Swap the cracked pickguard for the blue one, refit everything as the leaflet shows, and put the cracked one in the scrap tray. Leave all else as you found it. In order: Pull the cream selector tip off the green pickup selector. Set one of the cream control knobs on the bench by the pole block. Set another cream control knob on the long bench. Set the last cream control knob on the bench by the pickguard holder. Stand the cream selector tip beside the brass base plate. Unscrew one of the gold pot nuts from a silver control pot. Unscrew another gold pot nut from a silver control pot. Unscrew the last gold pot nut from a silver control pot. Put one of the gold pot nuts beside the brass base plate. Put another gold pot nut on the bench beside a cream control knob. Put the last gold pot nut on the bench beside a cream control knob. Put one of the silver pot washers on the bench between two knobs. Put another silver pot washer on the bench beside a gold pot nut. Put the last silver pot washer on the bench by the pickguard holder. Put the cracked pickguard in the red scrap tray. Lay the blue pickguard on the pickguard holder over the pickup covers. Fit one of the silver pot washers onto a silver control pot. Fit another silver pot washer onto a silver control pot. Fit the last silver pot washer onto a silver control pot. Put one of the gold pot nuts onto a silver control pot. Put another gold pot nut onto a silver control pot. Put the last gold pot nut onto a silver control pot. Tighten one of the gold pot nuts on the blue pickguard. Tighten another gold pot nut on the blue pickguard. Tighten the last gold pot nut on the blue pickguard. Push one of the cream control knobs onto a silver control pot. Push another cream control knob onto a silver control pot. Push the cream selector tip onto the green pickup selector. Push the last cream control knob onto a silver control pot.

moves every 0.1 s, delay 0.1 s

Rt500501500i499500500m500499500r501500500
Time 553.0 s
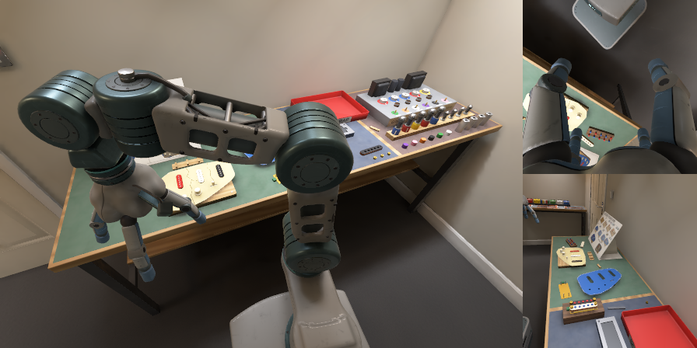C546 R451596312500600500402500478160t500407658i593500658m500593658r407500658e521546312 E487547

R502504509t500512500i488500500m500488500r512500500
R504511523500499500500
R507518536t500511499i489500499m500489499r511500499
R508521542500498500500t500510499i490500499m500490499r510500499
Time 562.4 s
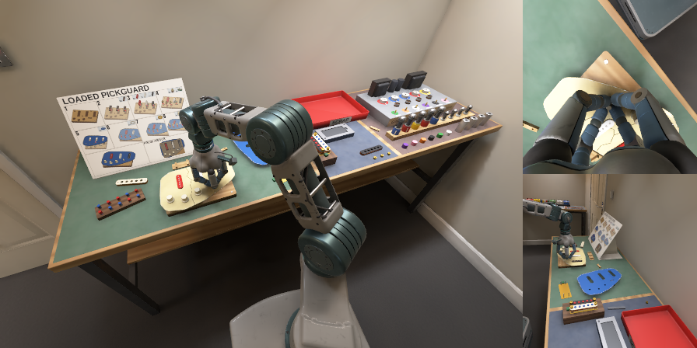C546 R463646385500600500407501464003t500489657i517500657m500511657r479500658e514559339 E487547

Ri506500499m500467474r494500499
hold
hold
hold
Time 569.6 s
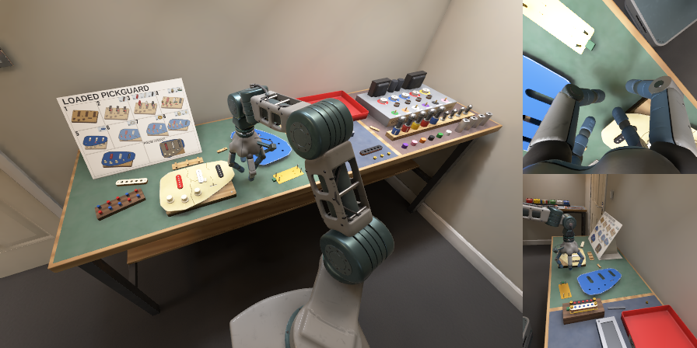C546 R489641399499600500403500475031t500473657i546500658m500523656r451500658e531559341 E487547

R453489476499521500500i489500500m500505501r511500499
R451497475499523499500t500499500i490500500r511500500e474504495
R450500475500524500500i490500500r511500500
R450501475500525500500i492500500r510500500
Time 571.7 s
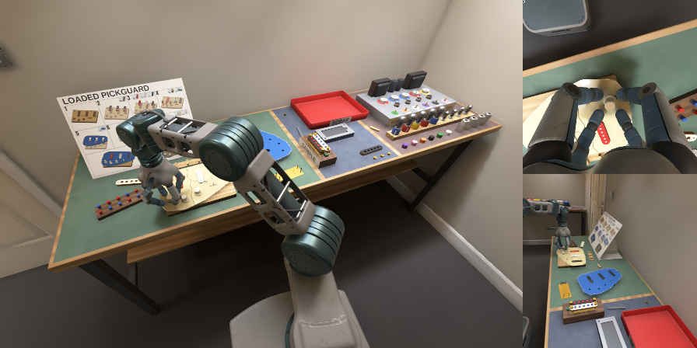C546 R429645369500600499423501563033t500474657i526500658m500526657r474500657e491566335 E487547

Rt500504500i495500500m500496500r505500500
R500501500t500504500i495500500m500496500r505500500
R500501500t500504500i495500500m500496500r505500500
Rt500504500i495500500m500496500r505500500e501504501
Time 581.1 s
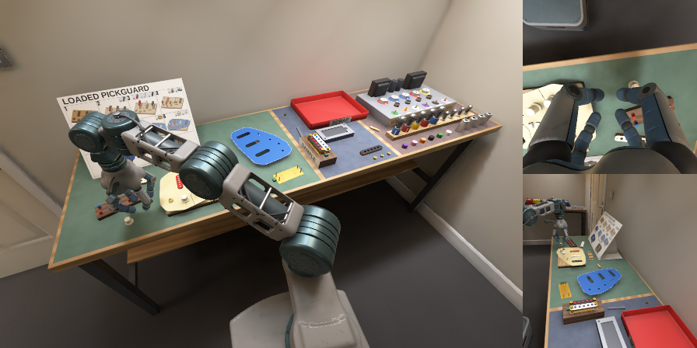C546 R417638360500600500412500548034t500474657i527500657m500526657r467500657e484581337 E487547

R553502519499487499500t500510496i485500494m500485493r511500495
R550502519499489499500t500499500i500500501m500501500r504500500
R544504517499491499500t500497501i503500501r503500501
R530511510500494500500
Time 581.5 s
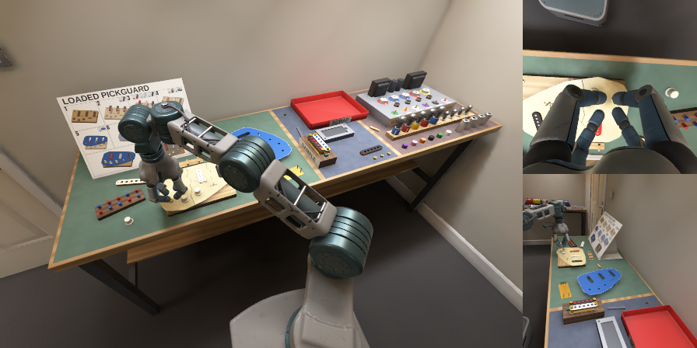C546 R438638368500600499405500532028t500476656i523500656m500522656r473500656e501581341 E487547

R514517504500497500500r500500501
R504517501
R500513501
R500507500
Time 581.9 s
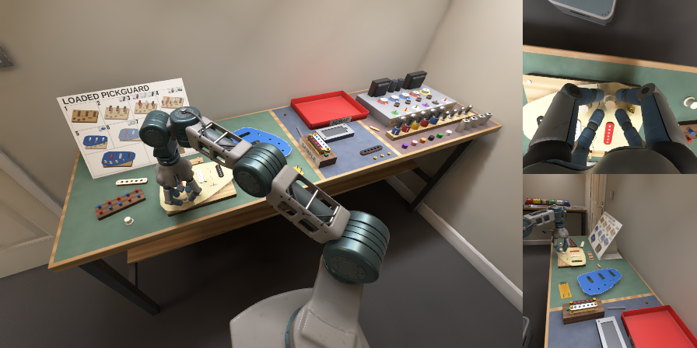C546 R441645369500600499405500530034t500474657i526500657m500526657r473500657e505588342 E487547

hold
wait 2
Rt500505500i496500500m500496500r504500500
R500499501
Rt500505500i496500500m500495500r504500500
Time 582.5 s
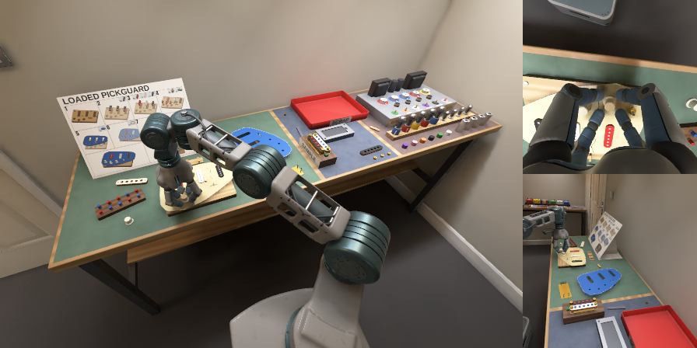C546 R441645369500600499405500530030t500476658i525500657m500525657r475500657e504588342 E487547

R500501500t500505500i496500500m500495500r504500500
Rt500505500i496500500m500495500r504500500
R500501500t500505500i496500500m500495500r504500500
Rt500505500i495500500m500495500r504500500
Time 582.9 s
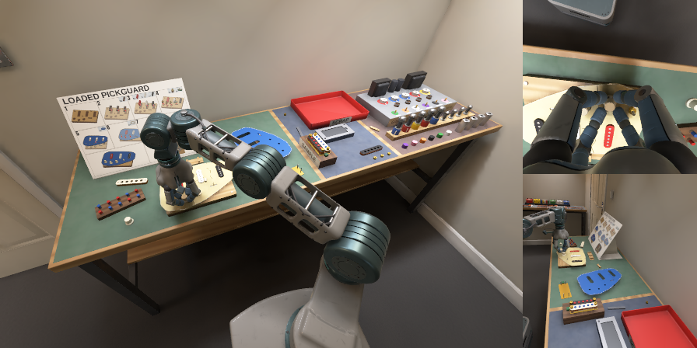C546 R441645369500600499405500530018t500482658i520500657m500519657r479500657e504588342 E487547

R500501500t500500499m500500501r504500500
Rt500500499i495500500m500501500r504500500
R500502500t500502499i499500500m500497499r501500500
Rt500519491i476500485m500473484r523500486
Rt500533479i457500464m500454463r543500465
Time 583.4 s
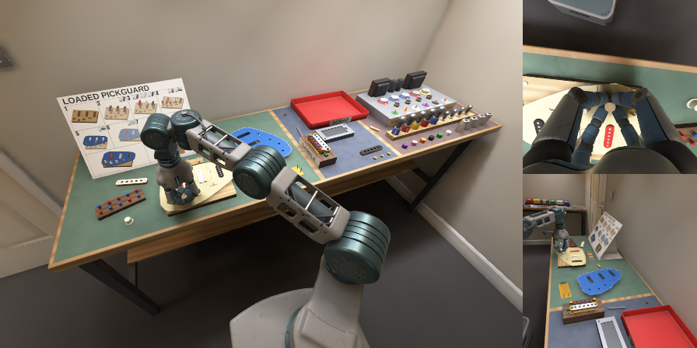C546 R441646369500600499405500530016t500483657i517500658m500518658r482500658e504589342 E487547

Rt500540467i447500444m500446443r552500445
Ri449500445r551500446
Ri449500446r550500447
Rm500448445
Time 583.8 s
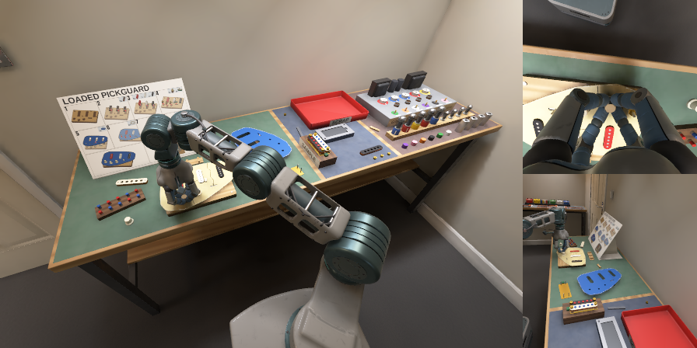C546 R441646369500600499405500530011t500486656i515500656m500516657r485500656e505589342 E487547

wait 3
Rt500537473i459500465r540500466
Ri497500494r502500494
Ri511500499r489500499
Rt500537472
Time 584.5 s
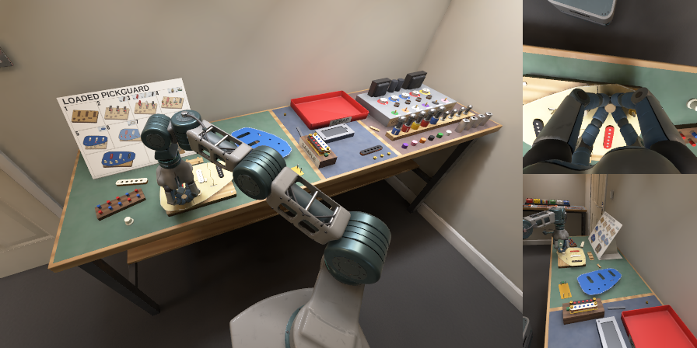C546 R441646369500600499405500530011t500486657i517500655m500516657r482500654e505589342 E487547

Ri511500498r489500498
Ri513500499r485500501
Ri516500501r482500502
Ri519500502r479500503
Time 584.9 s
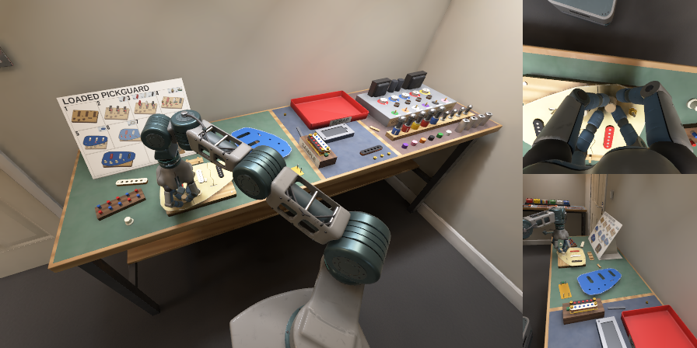C546 R441646369500600499405500530011t500486657i532500654m500516657r466500655e504589342 E487547

hold
hold
hold
hold
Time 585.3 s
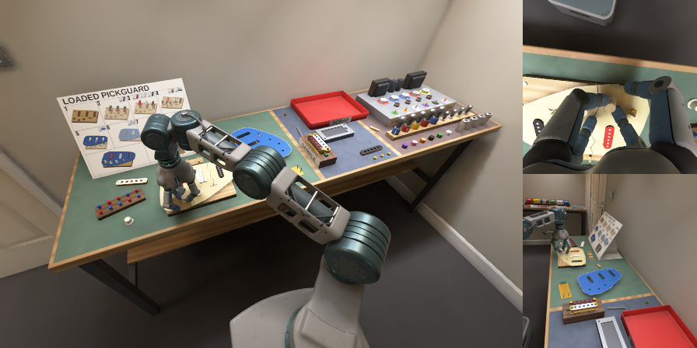C546 R441646369500600499405500530011t500486657i546500656m500516657r451500657e504589342 E487547

Ri501500502r489500501
Rr489500501
hold
hold
hold
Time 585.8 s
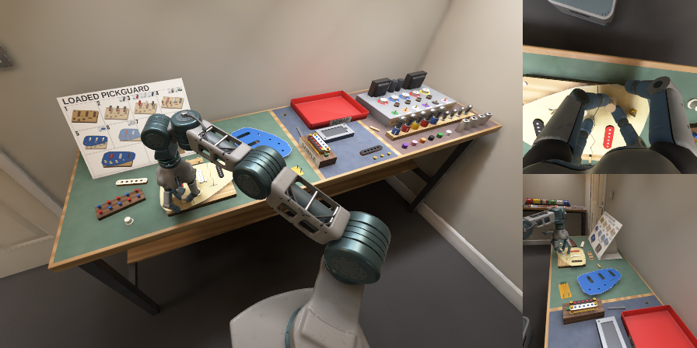C546 R441646369500600499405500530011t500486657i547500658m500516657r441500658e504589342 E487547

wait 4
R500500502494500501500
R500500502489500503500
R500501501490500503500
R500503500492500503500r499500500
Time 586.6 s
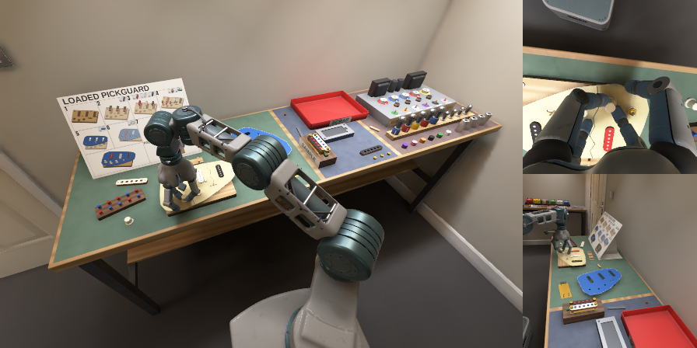C546 R441645369497599490405500530011t500486657i547500658m500516657r440500657e504578345 E487547

R500505500492500502500
R500507499491500502500r500500501
R500509499491500502500r500500502
R500510498491500502500r500500503
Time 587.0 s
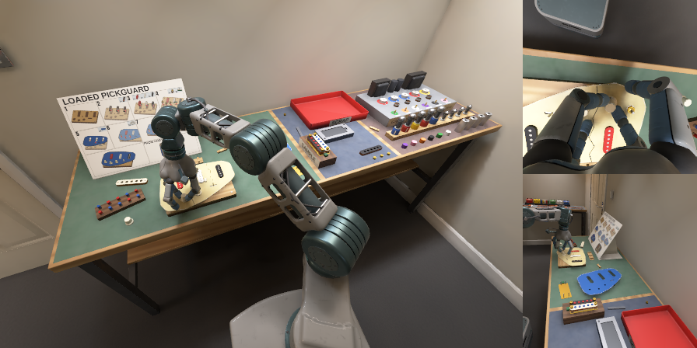C546 R441645370494598482405500530011t500486657i547500658m500516657r440500656e503573349 E487547

Rr502500504
hold
R500513496494499501500
hold
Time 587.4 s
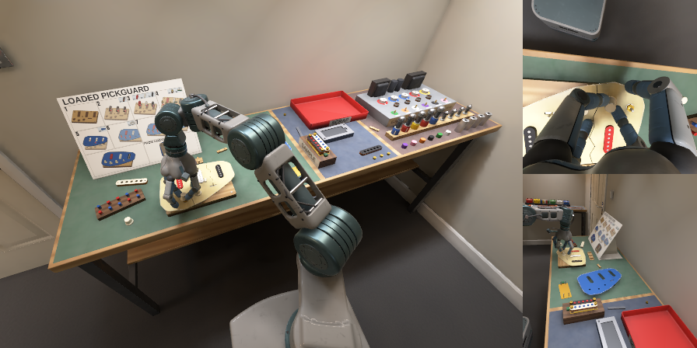C546 R441644370493598480405500530011t500486657i547500658m500516657r440500658e502572350 E487547

hold
R499510496r499500499
R499507496t500524485m500462471r498500498
R500504496497499500500r498500498
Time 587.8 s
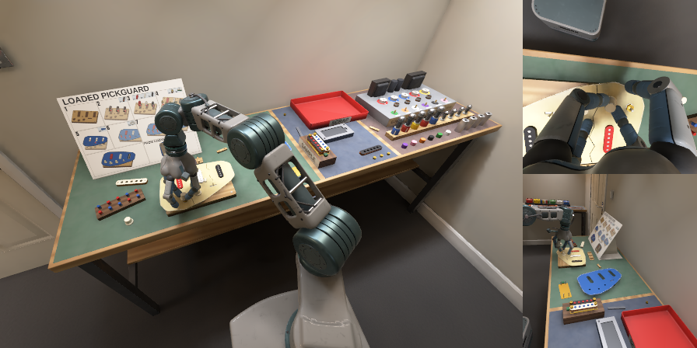C546 R441644370493597479405500530011t500486657i547500658m500516657r440500658e502572350 E487547

R500500497500499500500r500500501
R501496499502500500500r502500501
R501492500503500499500r500500501
R501486499
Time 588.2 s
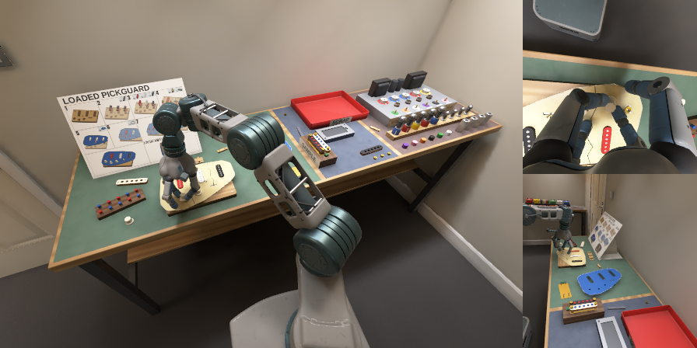C546 R441642369494598481405500530011t500486657i547500658m500516657r439500657e503571348 E487547

R498481498501499500500
R489476496502498500500
R477476492503497499500
R464485486504496499500
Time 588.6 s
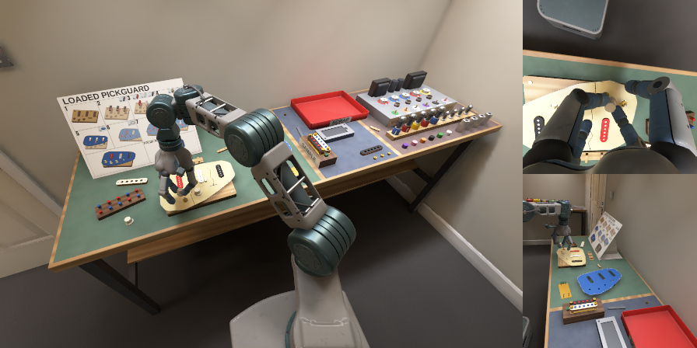C546 R438633368495599484404499528011t500486657i547500658m500516657r438500658e497565344 E487547

R456496482505495499500
R454504482506495498500
R454512483506495498500
R464525487506495499500
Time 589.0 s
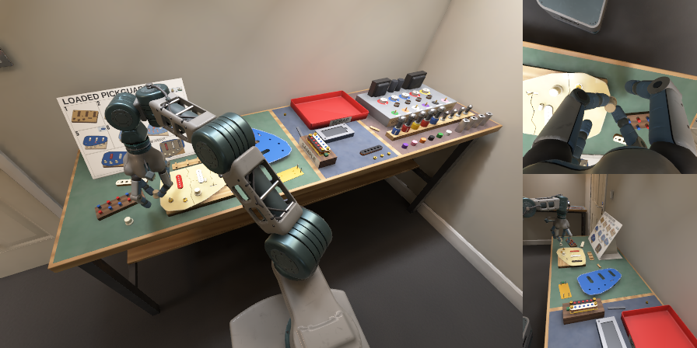C546 R420633361499600491402500521011t500486657i547500658m500516657r438500658e480571339 E487547

R478537491506496500500
R492539496504497500500
R498534498503498500500
R500524499502499500500
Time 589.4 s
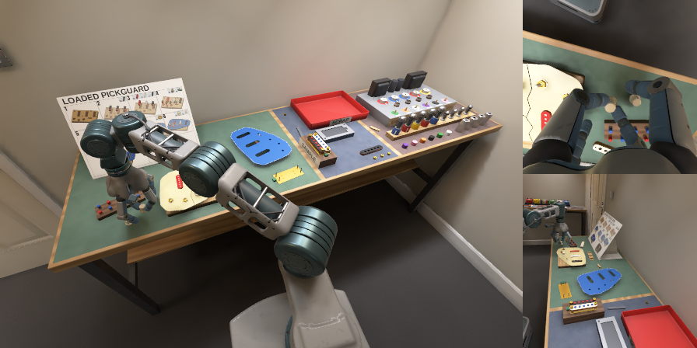C546 R411647358500600498401501515011t500486657i547500658m500516657r438500658e476591341 E487547

R501515500
R501507500
hold
R500500500
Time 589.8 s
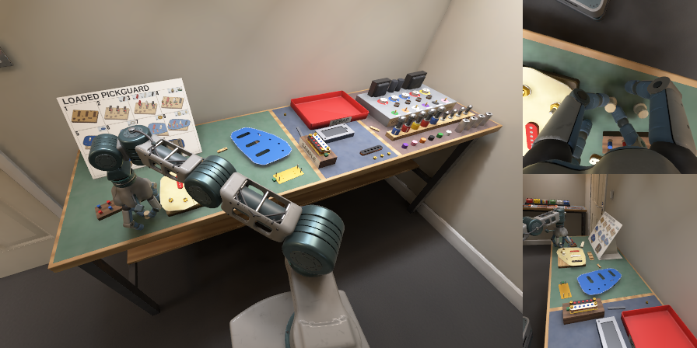C546 R412653358500600499401500515011t500486657i547500658m500516657r438500658e477596341 E487547

hold
Rt500507495m500482489
Rt500496499m500503500
Rt500496499
Rt500496499m500503500
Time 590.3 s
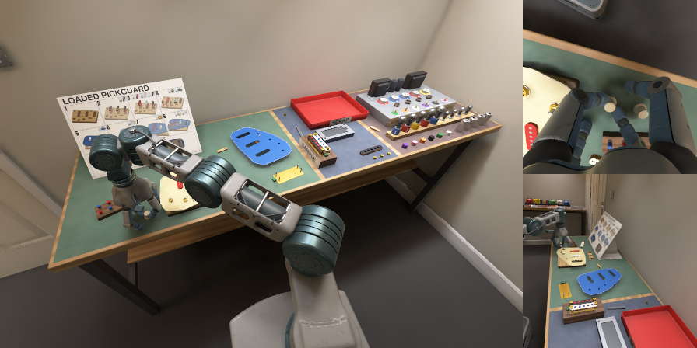C546 R412653358500600499401500515015t500483656i547500658m500517657r438500658e476596341 E487547

Rt500496499m500503500
Rt500495499m500503500
Rt500493501m500503500
Rt500491502m500503500
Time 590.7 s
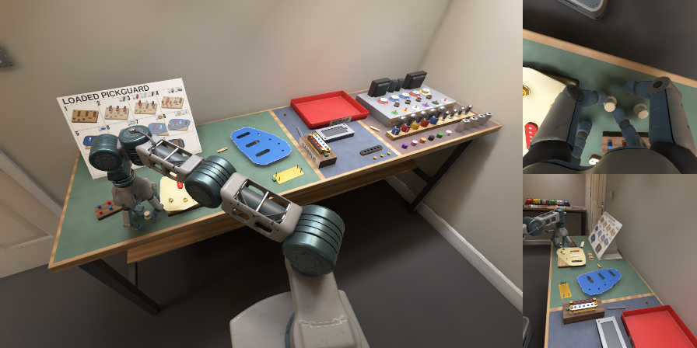C546 R412653358500600499401500515024t500478655i547500658m500521657r438500658e476596341 E487547

Rm500503500
Rm500503500
Rm500504500
Rm500504500
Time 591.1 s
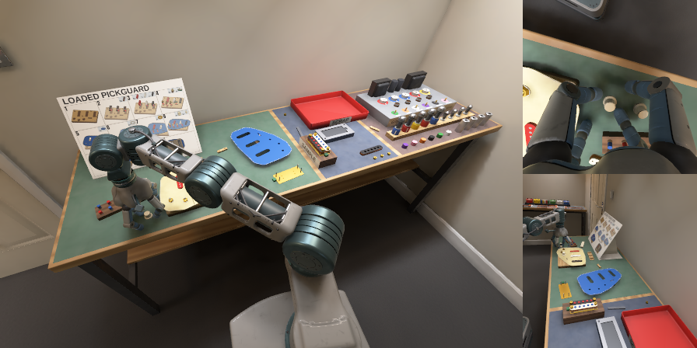C546 R412653358500600499401500515035t500470657i547500658m500524657r438500658e476596341 E487547

Rm500504500
R500499500t500504501i493500500m500501501r506500500
R500494500i487500500r512500500
R500487501500499500500t500503500i487500500r512500500
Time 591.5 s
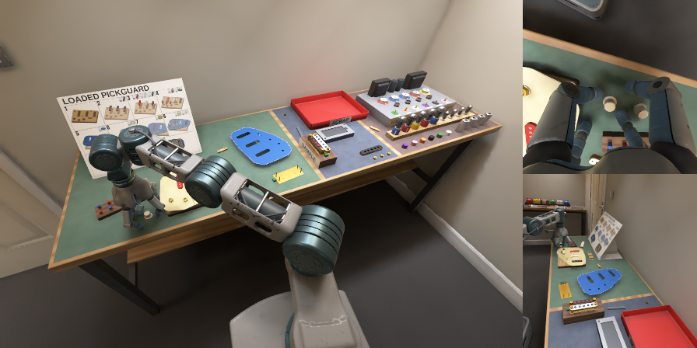C546 R412653358500600499401500515037t500471658i544500658m500528657r441500658e476595341 E487547

R501478501500497500500i487500500m500499500r512500500
R504472502500494500500i494500500r512500500
R518474509500488500500i494500500r512500500
R534481516500481500500i495500500r513500500
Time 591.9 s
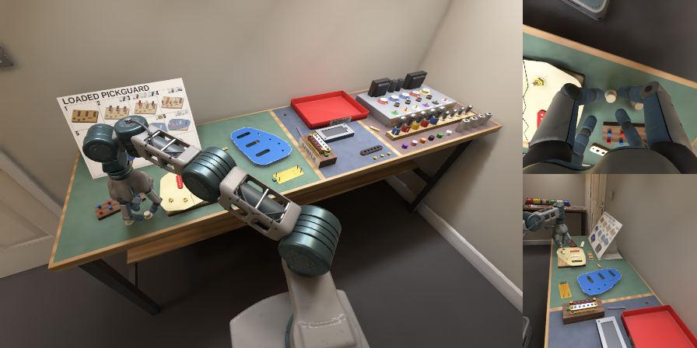C546 R412644358500600499401500510035t500473657i531500658m500527658r453500658e477587340 E487547

R544489521500476500500r513500500e529491516
R547496522500473500500r513500500
R547501523499473500500t500503499i495500498m500495498r503500498
R548501523499474500500t500509496i487500494m500487494r508500495e538499512
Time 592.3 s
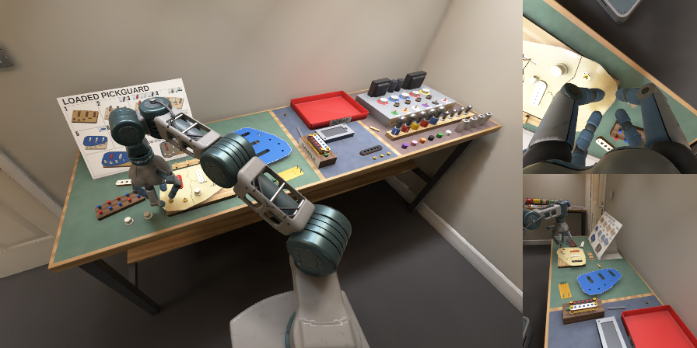C546 R432639367500600500404500472034t500473657i527500658m500527658r470500658e493583348 E487547

R545502521499477499500t500500501i501500500m500501500r503500500e538500507
R540503517500482499500t500497501i504500501e532500505
R525509511500489499500m500507503e520506503
R511514505500495500500
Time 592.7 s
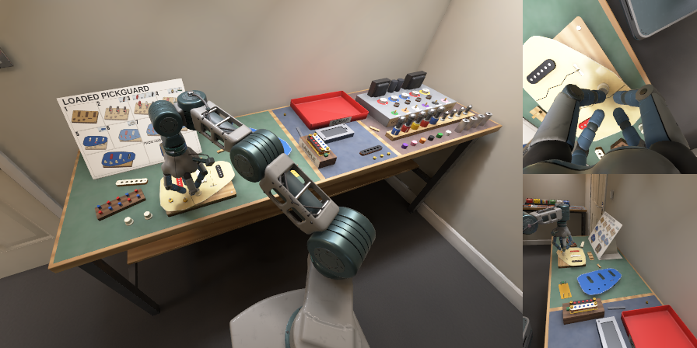C546 R449640375500600499417500444031t500475657i525500657m500525657r473500657e506584350 E487547

R503514501
R501511500
R500506500
hold
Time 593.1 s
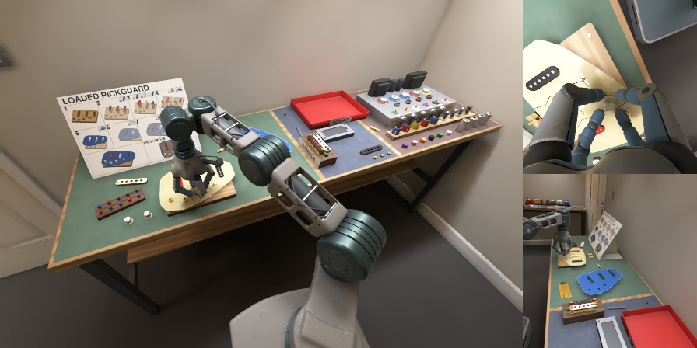C546 R451645376500600499419499442034t500473657i526500657m500526657r473500657e507589350 E487547

hold
Rt500504500i496500500m500495500r505500500
R500499501
Rt500504500m500495500r505500500
R500500500t500505500i496500500m500495500r505500500
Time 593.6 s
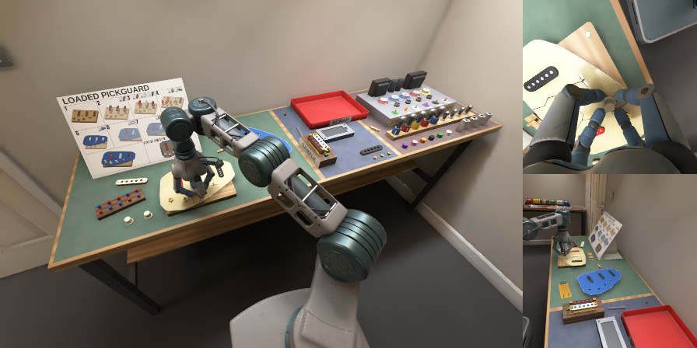C546 R451645376500600499419499442027t500477657i523500657m500522657r477500658e507588351 E487547

R500501500i496500500m500495500r505500500
R500501500t500505500i496500500m500495500r505500500
R500501500t500505500i496500500m500495500r505500500
R500501500t500505500i496500500m500500499r501500500
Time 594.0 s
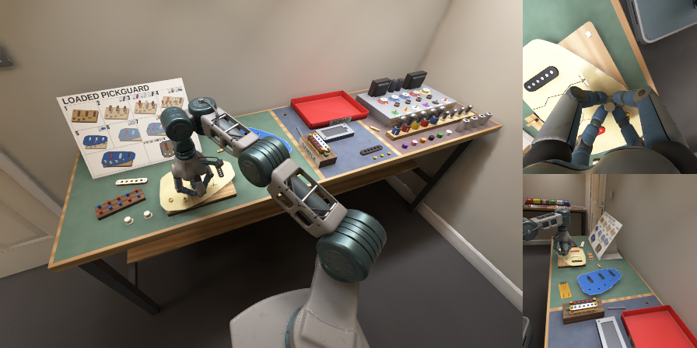C546 R451645376500600499419499442017t500482657i519500657m500518658r482500658e507589351 E487547

Rt500499500i496500500m500501499
R500502500i498500500r500500499
Rt500517491i478500487m500474486r526500485
Rt500530481i461500470m500458469r542500468
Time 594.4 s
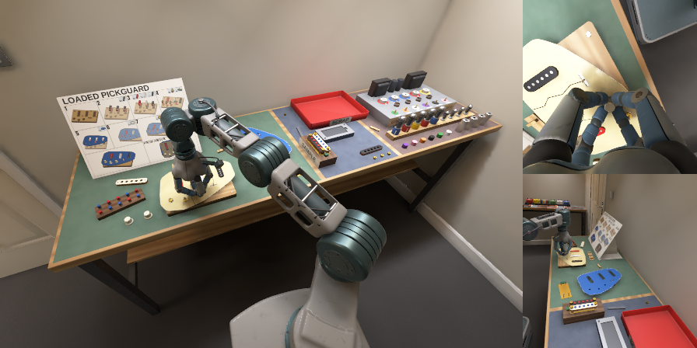C546 R451646376500600499419500442017t500482657i517500658m500519657r482500658e507589351 E487547

Rt500527483i463500472m500461472r540500471
Rt500529480i459500466m500457466r543500465
hold
hold
R500500500
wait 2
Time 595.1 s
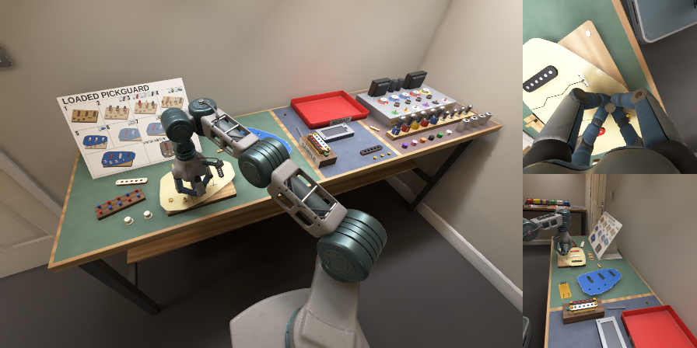C546 R451646376500600500419499442011t500486656i515500656m500516656r485500657e507589351 E487547

R500501500
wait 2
R500502500t500530478i458500463m500455462r544500462
Rt500529480i460500466m500457465r542500465
Rt500532477i456500460m500453459r546500459
Rt500535473i453500454m500450452r550500452
Rt500538468i450500446m500447444r552500444
Rt500538469i450500447
R500502500t500537473i463500469r540500467
Ri502500496r501500495
Ri511500499r489500499
